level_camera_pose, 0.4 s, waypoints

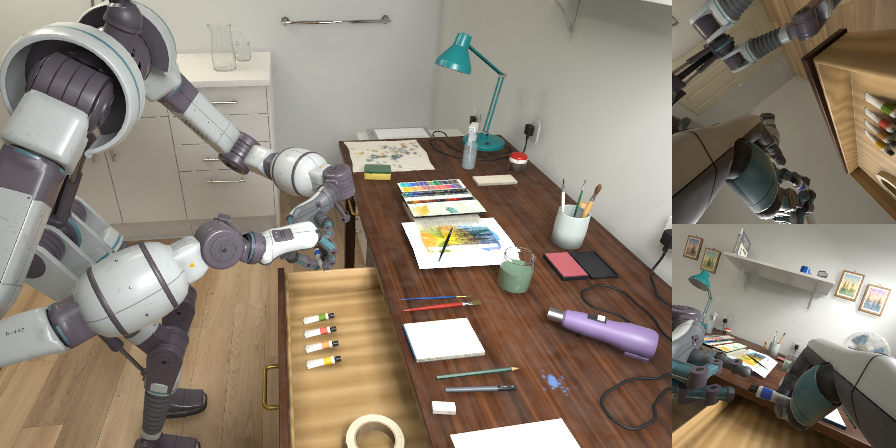R -38 631 895, 43 83 36, 85 -50 13, 2, tips 21 45 153, 29 69 155, 6 67 154. L -55 634 989, 21 0 -98, 97 -13 21, 25, tips 21 -26 153, 22 -89 155, 9 -54 93. Camera 863, 0 51 86, 100 0 0
R491658474543583536585450513002t500500500i500500500m500500500 L486659497521500402597487521025t500500500i500500500m500500500

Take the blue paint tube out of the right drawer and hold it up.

R492658474516593533595477520000t503522492i500483493m500494498 L486659497521500402548413510024m500501500
